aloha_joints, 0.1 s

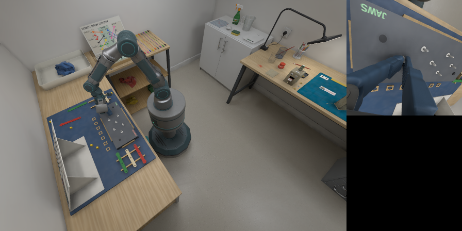R joints 22 16 118 20 55 -35, 447 -96 885, 0 30 -95, 0 95 30, 4. Torso joints 48. Base. Camera 399 710 1778, -31 -47 -83, -82 58 -2
[0.388, 0.280, 2.052, 0.350, 0.956, -0.611, 0.05, 0.048, 0.000, 0.000, 0.000]

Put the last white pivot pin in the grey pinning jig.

[0.388, 0.280, 2.052, 0.350, 0.957, -0.610, 0.16, 0.048, 0.000, 0.000, 0.000]
